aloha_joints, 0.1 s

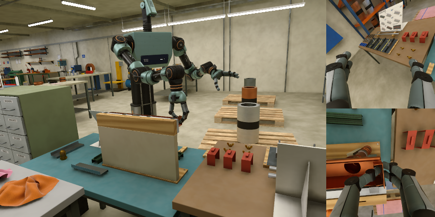R joints 48 -3 51 -2 -96 -26, 662 -205 302, 6 1 -100, 88 47 6, 0, tips 0 -8 144, 12 9 146, -12 9 146. L joints -15 35 130 17 -42 76, 536 288 426, 91 -14 -39, -34 -79 -51, 126, tips 0 75 145, 12 -74 147, -12 -74 147. Torso joints 877. Base. Camera 1501 -826 614, -82 52 -23, 55 84 -6
[-0.268, 0.619, 2.265, 0.289, -0.742, 1.327, 1.00, 0.000, 0.075, 0.145, 0.012, -0.074, 0.147, -0.012, -0.074, 0.147, 0.842, -0.056, 0.890, -0.033, -1.667, -0.450, 0.00, 0.000, -0.008, 0.144, 0.012, 0.009, 0.146, -0.012, 0.009, 0.146, 0.877, 0.000, 0.000, 0.000]

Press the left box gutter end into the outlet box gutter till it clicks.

[-0.265, 0.616, 2.264, 0.291, -0.744, 1.322, 1.00, 0.000, 0.075, 0.145, 0.012, -0.074, 0.147, -0.012, -0.074, 0.147, 0.845, -0.056, 0.863, -0.033, -1.644, -0.448, 0.01, 0.000, -0.009, 0.145, 0.012, 0.008, 0.146, -0.012, 0.008, 0.146, 0.877, 0.000, 0.000, 0.000]
